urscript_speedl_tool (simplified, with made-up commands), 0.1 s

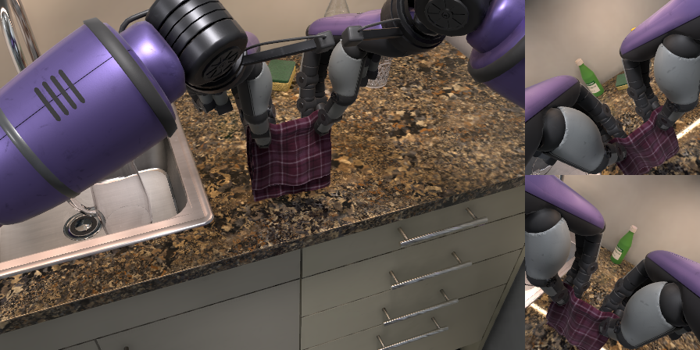R 75 537 735, -21 98 0, -39 -8 92, 0, tips 26 68 218, 41 92 220, 11 94 219, -18 75 98, -39 74 89. L -26 536 706, 18 98 12, 16 9 -98, 0, tips 26 -68 218, 42 -92 220, 11 -94 219, -17 -75 98, -39 -73 89. Camera 713, -3 67 74, 100 4 0

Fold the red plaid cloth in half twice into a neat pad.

right: speedl(in_tool([0.000, 0.000, 0.000, 0.00, 0.00, 0.00]), a=5)
right: rq_move(255)
right: set_thumb([0.000, 0.000, 0.000])
right: set_index([0.000, 0.000, 0.000])
right: set_middle([0.000, 0.000, 0.000])
right: set_ring([0.000, 0.000, 0.000])
right: set_little([0.000, 0.000, 0.000])
left: speedl(in_tool([0.000, 0.000, 0.000, 0.00, 0.00, 0.00]), a=5)
left: rq_move(255)
left: set_thumb([0.000, 0.000, 0.000])
left: set_index([0.000, 0.000, 0.000])
left: set_middle([0.000, 0.000, 0.000])
left: set_ring([0.000, 0.000, 0.000])
left: set_little([0.000, 0.000, 0.000])
